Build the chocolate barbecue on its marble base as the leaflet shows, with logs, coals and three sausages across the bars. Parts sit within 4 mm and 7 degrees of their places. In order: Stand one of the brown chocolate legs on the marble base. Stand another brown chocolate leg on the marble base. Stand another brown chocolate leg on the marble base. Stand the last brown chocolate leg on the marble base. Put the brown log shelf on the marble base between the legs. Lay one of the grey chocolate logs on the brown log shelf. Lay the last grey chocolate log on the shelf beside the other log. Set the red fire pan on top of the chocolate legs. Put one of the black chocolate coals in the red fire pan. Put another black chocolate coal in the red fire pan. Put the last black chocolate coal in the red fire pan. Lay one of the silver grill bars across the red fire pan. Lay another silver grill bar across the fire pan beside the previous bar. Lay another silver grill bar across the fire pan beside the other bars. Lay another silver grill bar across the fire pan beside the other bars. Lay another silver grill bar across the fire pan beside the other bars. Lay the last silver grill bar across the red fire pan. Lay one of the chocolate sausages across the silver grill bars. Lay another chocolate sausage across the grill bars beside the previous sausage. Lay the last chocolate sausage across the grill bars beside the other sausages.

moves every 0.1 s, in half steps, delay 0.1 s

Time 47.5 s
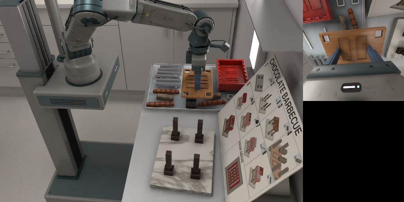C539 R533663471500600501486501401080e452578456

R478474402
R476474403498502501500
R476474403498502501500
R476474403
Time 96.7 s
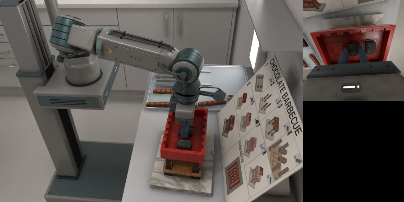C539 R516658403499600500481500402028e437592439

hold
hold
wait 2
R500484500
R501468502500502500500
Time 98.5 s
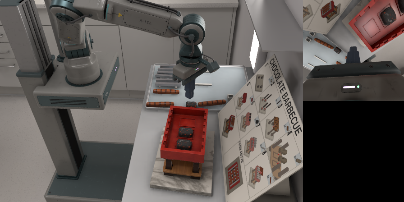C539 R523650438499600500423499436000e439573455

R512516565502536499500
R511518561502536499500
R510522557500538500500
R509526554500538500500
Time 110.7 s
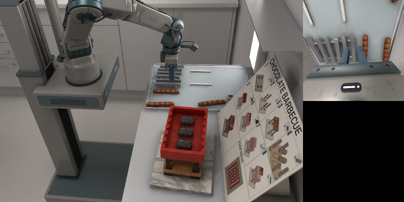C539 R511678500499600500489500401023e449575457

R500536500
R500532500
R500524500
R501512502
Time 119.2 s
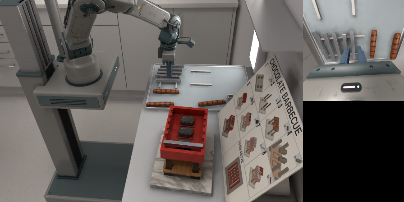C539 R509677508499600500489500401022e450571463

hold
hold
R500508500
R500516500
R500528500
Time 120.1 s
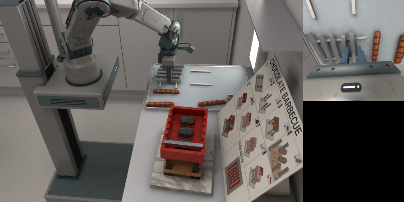C539 R509684508499600500489500401022e454574462

R500504500
hold
R500500500500500500478
hold
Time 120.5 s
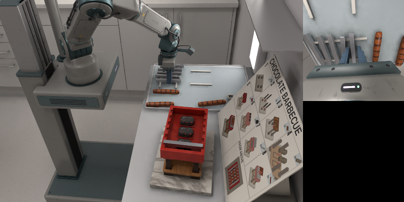C539 R509686508500600500489500401022e455574462

hold
hold
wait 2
R499482498
R500462492
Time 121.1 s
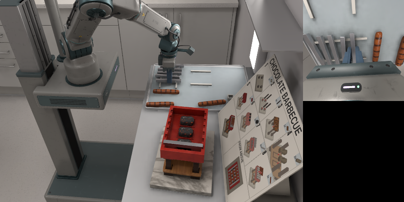C539 R509685508499600500489500401011e455574462

R502438470
R503424445
R505424422501502502500
R506434405e435500471
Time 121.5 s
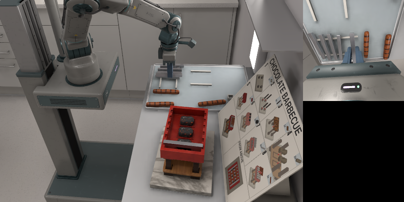C539 R509672500500600500488500401011e446570461

R507450394500502500500e443510467
R507460388500502500500e451514468
R507466386e461514472
R507468386498504501500e468516474
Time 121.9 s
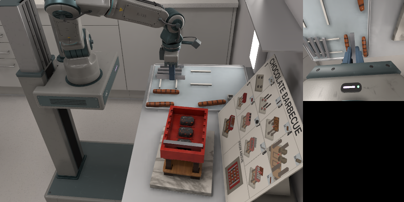C539 R511662478499600501487501401011e433571455

R507470386
R507470386500504500500
R507470386
R507470386498502501500
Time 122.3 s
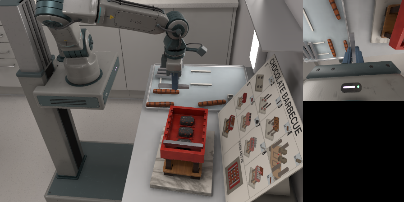C539 R512656455499600501485501401011e428575449

R507470386498502501500
R509468387498504501500
R509470385
R507472386
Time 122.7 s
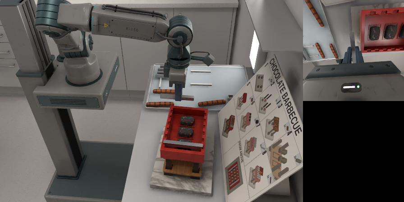C539 R513649431499600501483501402011e427580445

R507476386498502499500
R509482385
R509496385500502500500
R507510394500504500500
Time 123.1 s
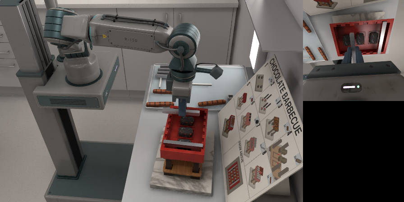C539 R515645408499600501482501402011e433587441

R507522421
R503526453
R503518480
hold
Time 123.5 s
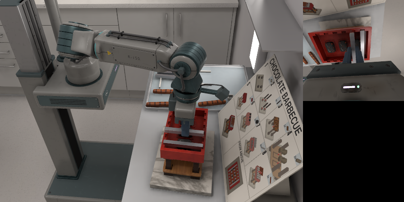C539 R515649393499600501480501402011e440596438

hold
hold
hold
hold
R501510502
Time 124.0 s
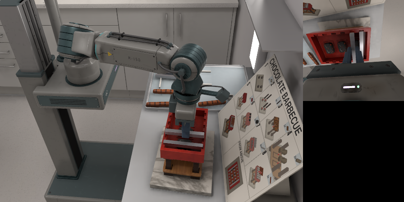C539 R516649393499600501480500402011e441597438

R499522502
R498528501
R500524500
R500514500
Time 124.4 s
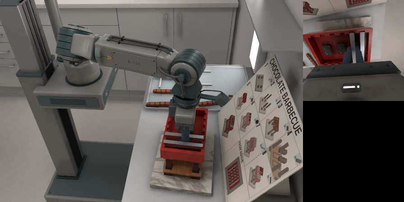C539 R515653393499600501480500402011e440597437

hold
hold
R500494500
R500484500
R500474500
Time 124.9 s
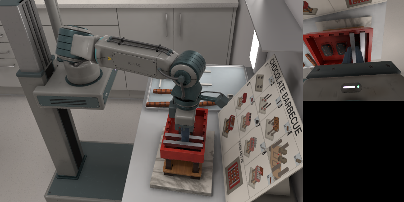C539 R515654393499600501480500402011e440598437

R501474502
R501484502
hold
hold
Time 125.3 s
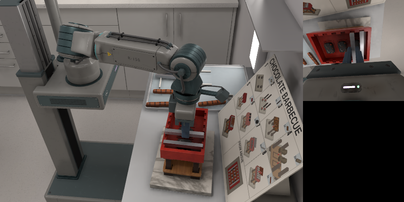C539 R515649393499600501480500402011e440596437

R499504498500500506500
R498510499501500510500
R498518501
R498520501501500504500
R498518499
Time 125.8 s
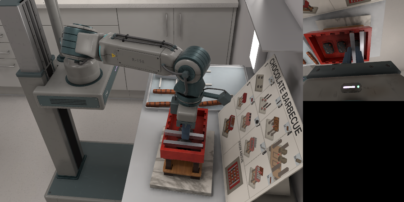C539 R515651393495600501480500402011e443598438

R500514500
R500510500
hold
hold
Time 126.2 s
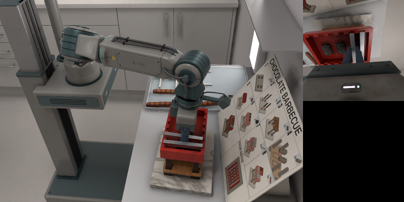C539 R515653393494600501480500402011e443599437

R500498500
R500488500
R500478500
R501474502
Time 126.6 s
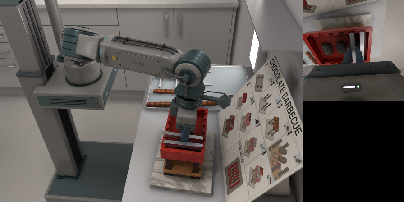C539 R515652393494600502480500402011e443598437

R500484500
R500494500
hold
hold
R499510498
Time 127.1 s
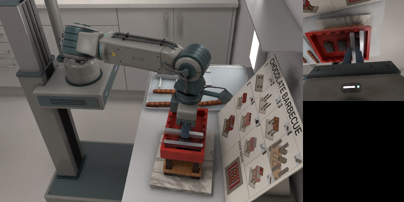C539 R515649393494600501480500402011e444597438

R499522498
R499528498
R500522500
R500514500
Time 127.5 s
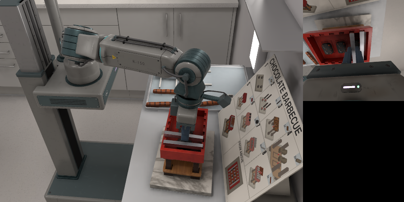C539 R515653393494600501480500402011e443599437

hold
hold
R500498500
R500488500
R500478500
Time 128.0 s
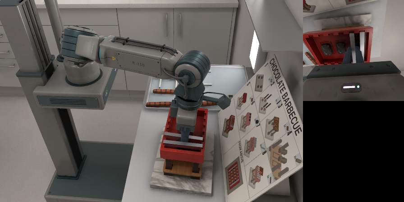C539 R515653393494600501480500402011e443599437

R500474500
R500484500
R500494500
hold
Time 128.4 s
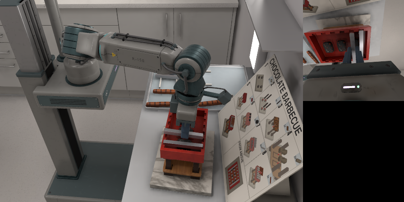C539 R515649393494600501480500402011e444598438

hold
R501510502
R501522504500502500500
R501526504
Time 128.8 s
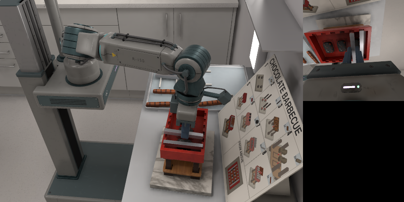C539 R515651393494600501480500402011e444598438

R501522502
R500514500
hold
hold
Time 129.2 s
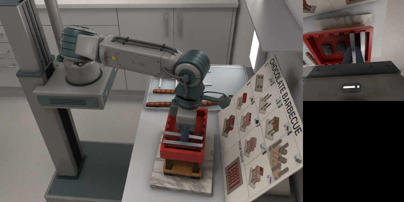C539 R515653393494600501479500402011e443599437

R500498500
R500488500
R500478500
R501474502
R501484502
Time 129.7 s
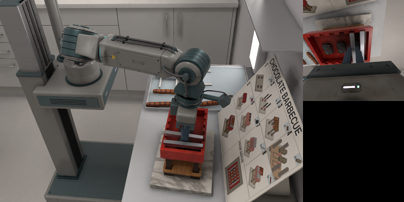C539 R515651393494600501479500402011e443598438

hold
hold
R501506498498500494500
R503512495497500490500
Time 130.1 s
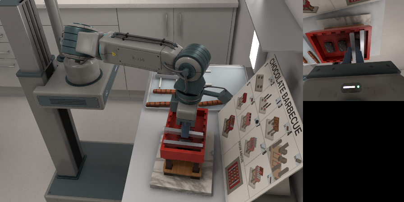C539 R515650393494600501479500402011e443597438

R501516496500498492500
R502518499
R502518501499500498500
R500514500
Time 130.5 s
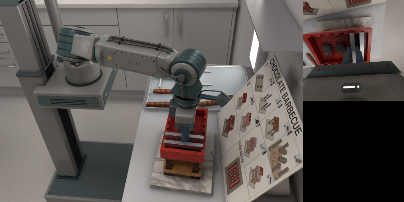C539 R516654393499600501480500402011e440598437

R498508501
hold
hold
hold
R500504500501500502510
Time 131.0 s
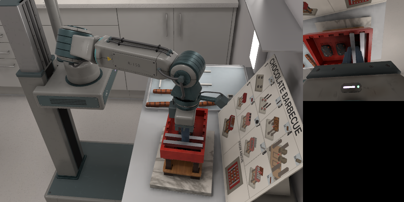C539 R516654393500600500480500402011e439598436

R500504500501500502507
R500502500500500500500
hold
R500490500
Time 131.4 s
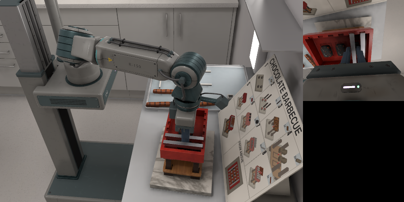C539 R516655393499600500480500402018e440598436

R500476500
R499460517
R497450549
R498458580
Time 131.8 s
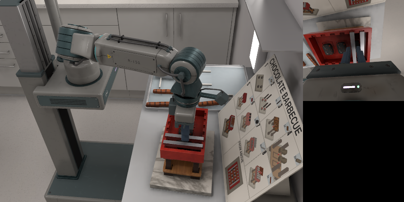C539 R515650394499600500480500402018e439596437

R498480601
R496502609500500500505
R496516611
R496522611502502499500
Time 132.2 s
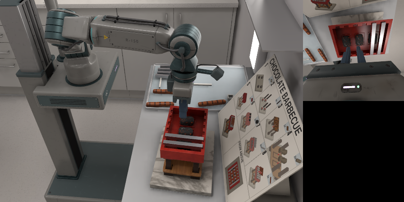C539 R515646413499600500480499402023e432587441

R498526611
R498528609
R496526609
R496526609
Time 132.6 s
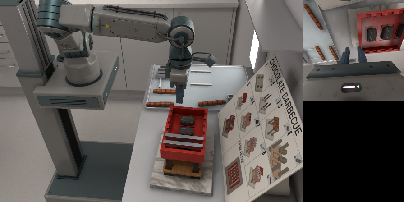C539 R515651435500600500479500402023e428580445

R496526609
R498526609
R498526609
R496526609501502502500
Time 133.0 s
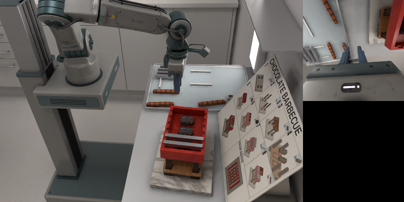C539 R514656458500600500479500402023e429575450

R496526609
R498526609
R498528609
R497532607e543494525
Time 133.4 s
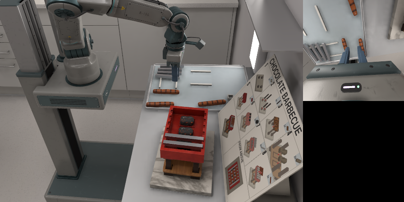C539 R513661480499600499478499402023e436571456

R497536607e549498526
R496540603
R496546597
R497546578
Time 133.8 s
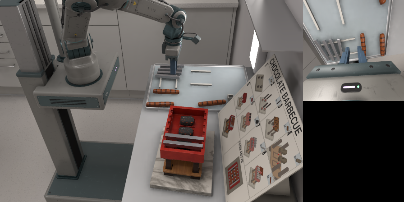C539 R513669502499600499478499402023e446569463

R500538550
R499524525
hold
hold
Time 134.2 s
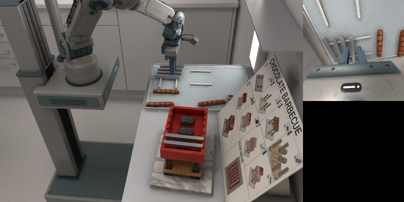C539 R513677514499600499478499402023e455571467

hold
hold
R500510500
R500518500
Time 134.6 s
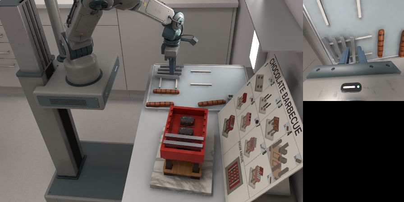C539 R512677514499600500478500402023e455571467

R500530500
R500536500
R500534500
R498524501
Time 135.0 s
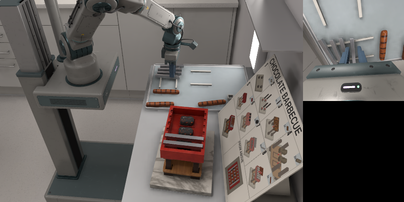C539 R512683514499600500478500402023e460574467

R498512501
hold
hold
R500498500500500500477
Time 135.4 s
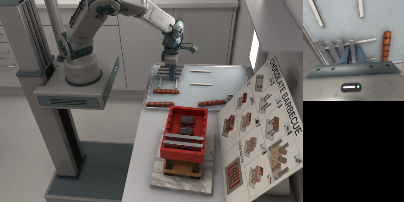C539 R512686514499600500478500402023e460574467

hold
hold
hold
hold
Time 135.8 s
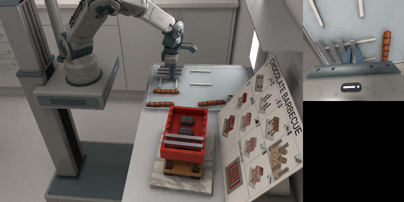C539 R512685514499600500478500402011e460574467

hold
R501486496
R502470487
R504454457
R506448426
R507450400
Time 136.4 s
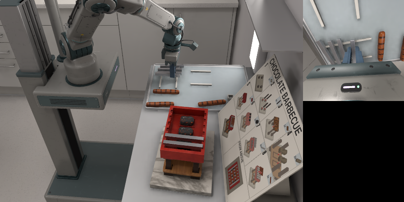C539 R513680510499600500478499402011e456572465

R507454394
R508458391
R510460391
R510462389
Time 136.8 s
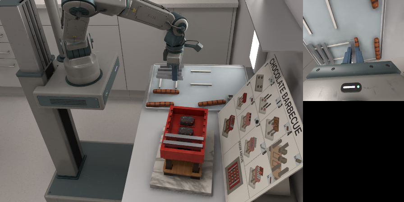C539 R514670489499600500478500402011e443572458

R508462391500498500500
R508462391
R508462391
R508462391
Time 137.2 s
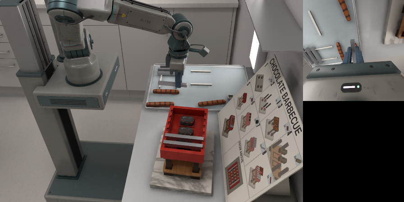C539 R516662467499600501479501402011e435574452

R508462391
R510462391
R510462389
R510462389
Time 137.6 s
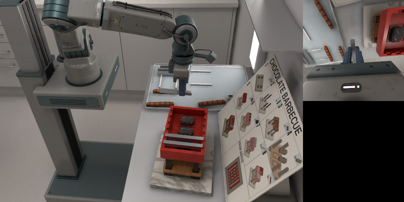C539 R518654444499600501479501402011e432578448

R508464390
R510468389498498499500
R510474389
R508490391
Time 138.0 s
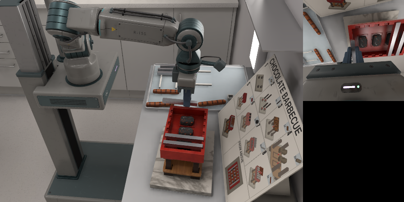C539 R519647421499600501479501402011e435584444

R508506398
R507520423
R506522455
R503516482
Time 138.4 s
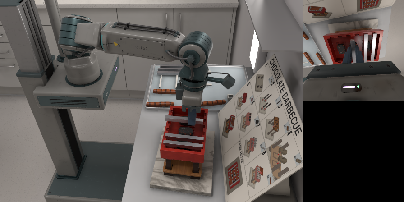C539 R521647401499600501480501402011e443593440

hold
hold
hold
hold
R500500500
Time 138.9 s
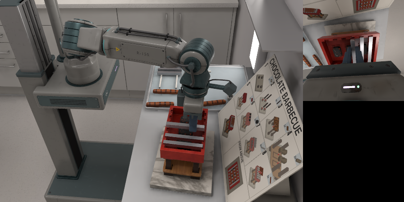C539 R521649399499600500480500402011e444595440

R500506500
R500516500
R500524500
R500524500
R500518500
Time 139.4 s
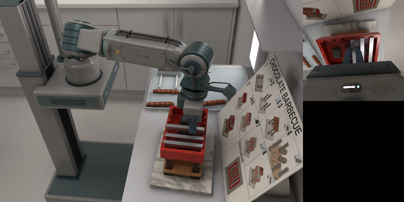C539 R521652399499600500480500402011e443596439

hold
hold
hold
R501502502500500500510
R501502502500500500507
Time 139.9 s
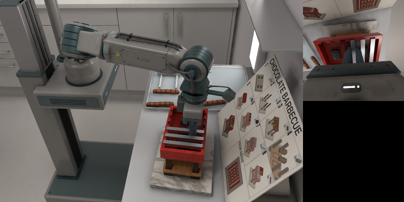C539 R521654399499600500480500402011e443597438

hold
hold
R500490500
R500476500
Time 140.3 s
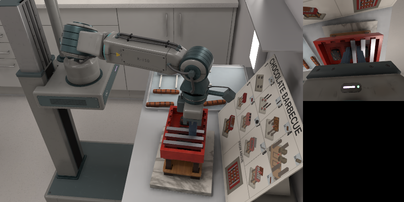C539 R521655399499600500480500402018e443597438

R499460517
R497452549
R494460581500498500500
R493482600
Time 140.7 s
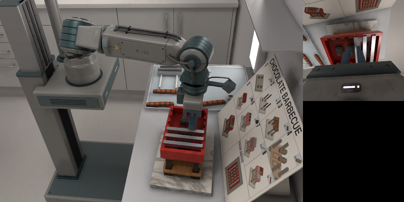C539 R521647405500600500480500402018e440590441

R493506608501498502505
R494522610502498501500
R494528610502498499500
R492530609502498499500
